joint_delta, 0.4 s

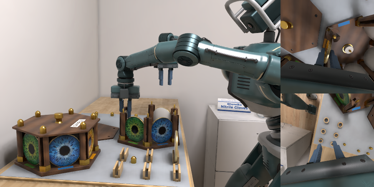R joints 125 65 -109 114 -71 96 -68, 388 -292 205, -1 0 -100, 90 44 0, 36. L joints 105 -8 -123 47 -54 77 133, 561 -32 102, 0 1 -100, -100 6 0, 17. Torso joints 362. Base. Camera 467 1045 373, 3 -99 -17, -100 -4 1

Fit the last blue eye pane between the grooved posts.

L545513519512513538500500 B500500500
